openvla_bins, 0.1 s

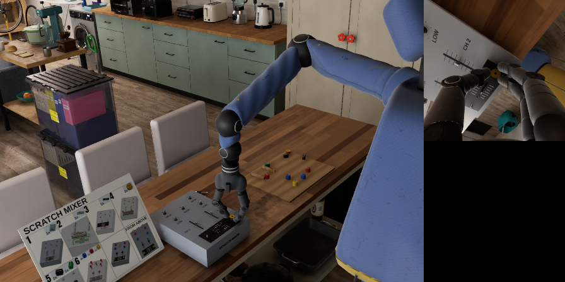R 71 263 1659, 4 90 44, 97 8 -25, 13, tips 0 -19 177, 15 16 179, -15 19 178. Base. Camera 1087, -5 -89 -45

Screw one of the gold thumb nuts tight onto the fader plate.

128 128 128 128 128 128 9 128 134 127 128 124 127 128 128 128 128 128 128
